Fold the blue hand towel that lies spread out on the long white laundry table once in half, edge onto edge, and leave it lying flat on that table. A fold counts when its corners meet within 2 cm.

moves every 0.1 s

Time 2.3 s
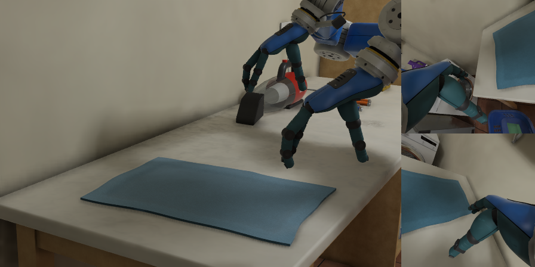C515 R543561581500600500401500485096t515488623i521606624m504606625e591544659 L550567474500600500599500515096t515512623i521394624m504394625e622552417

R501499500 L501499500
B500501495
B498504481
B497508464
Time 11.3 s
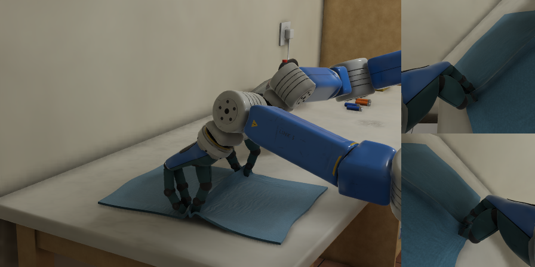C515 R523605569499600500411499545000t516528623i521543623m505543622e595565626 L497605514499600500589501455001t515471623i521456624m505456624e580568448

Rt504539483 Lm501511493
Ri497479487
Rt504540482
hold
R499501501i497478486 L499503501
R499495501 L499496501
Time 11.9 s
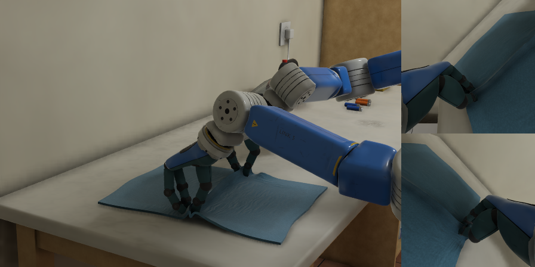C515 R523605569499600500411499545000t516528623i521544623m505543623e595565626 L497605514499600500589501455000t515471623i521455624m504456624e580568448

R497486502501500501500m501490494 L497486502501500501500
R494471503501500503500 L494471503501500503500
R490458503502500504500 L490458504502500504500
R483451505502500505500 L483452506502500505500
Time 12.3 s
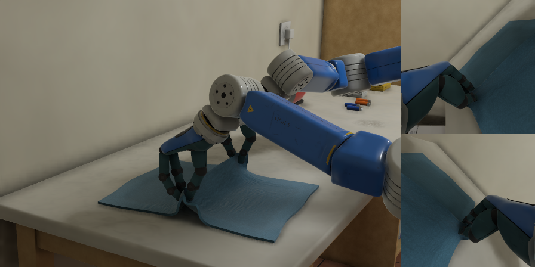C515 R521598569497600501411496545000t516529623i521544623m504543623e593560626 L494598515497600501589503455000t516471623i521455624m504456624e578565449

R476452507503500505500t504539482e488471492 L476452508503500505500
R470454508503500505500e489471491 L470453511503500506500
R468456509503500506500e489471489 L468455511503500506500
R468455509503500507500t504539482 L469455511503500507500
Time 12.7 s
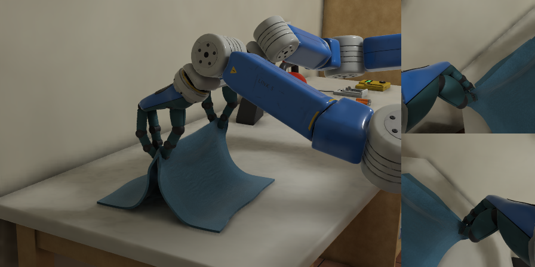C515 R508577572489599506411488545000t516529623i521544624m504543623e589549622 L481577519489599506589513455000t516470623i521455624m504456624e571556457

R472454508503500507500 L473454510503500507500
R480454505503500506500 L480454508503500507500
R491459502503500506500 L490459504503500506500
R504469498502500505500 L504470498502500505500
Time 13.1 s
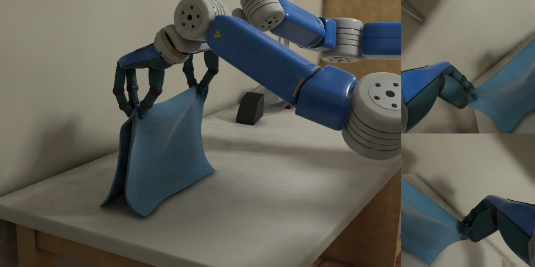C515 R498559574481598510413478544000t516530624i521545624m504543623e586539618 L472559522480598510587522456000t516470623i521455624m504456624e567547464

R518482492502500505500 L518482491502500504500
R531496484503500505500 L532496484502500505500
R541508479503500505500e503509507 L541507479503500506500e523520453
R546515476503500506500e503512506 L546514476503500506500e530523450
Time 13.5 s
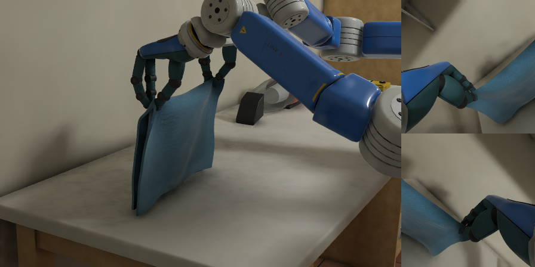C515 R509556569474596513415471543000t516530624i521545624m504543623e587539620 L482557517473595513585530457000t516470623i521454624m504456624e573552450

R548519476503500506500e502515502 L548519475504500505500t504462482
R547524477503500506500e501519497 L547524476504500506500
R545528478503500505500e500520493 L545528478503500506500
R543531478503500506500e499517490 L543532479503500506500
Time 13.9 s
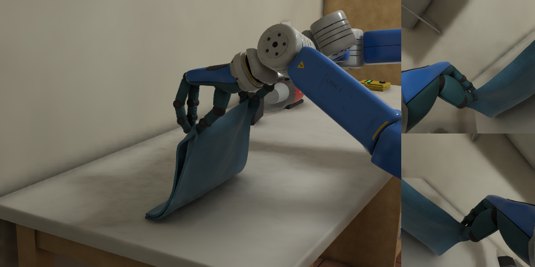C515 R527565560465592517418461542000t516530623i521545624m504543624e588546621 L500566507465592517582539458000t516469623i521454624m504456624e590561431

R541534478503500506500e495493488 L541534480503500505500
R539535480503500506500e491464483 L539536481503500506500i496525485
R538537482504500505500e488451473 L538538481503501506500
R537539482503500505500e489456460 L537539481504501506500
